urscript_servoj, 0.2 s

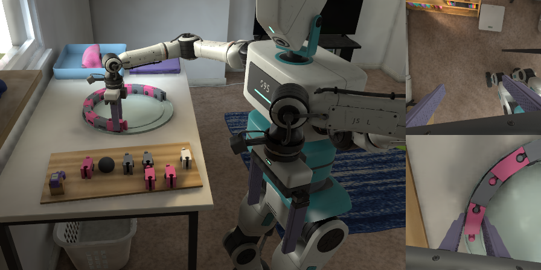R joints 67 68 -72 71 -96 84 26, 472 -530 35, 0 1 -100, -41 -91 -1, 38. L joints 2 119 15 122 123 -89 35, 319 353 276, 0 0 -100, 0 -100 0, 128. Torso joints 372. Base. Camera 663 817 821, -33 -78 -53, -93 36 3
servoj([1.1622, 1.1922, -1.2545, 1.2402, -1.6769, 1.4602, 0.4554]) # right
rq_move(180) # right
servoj([0.0393, 2.0716, 0.2700, 2.1252, 2.1544, -1.5488, 0.6080]) # left
rq_move(0) # left
set_torso([0.372])
set_base([0.000, 0.000, 0.0000])

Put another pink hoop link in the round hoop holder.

servoj([1.1904, 1.1918, -1.3106, 1.2360, -1.6605, 1.4353, 0.4591]) # right
rq_move(255) # right
servoj([0.0384, 2.0730, 0.2714, 2.1247, 2.1556, -1.5487, 0.6082]) # left
set_base([0.000, 0.000, 0.0001])
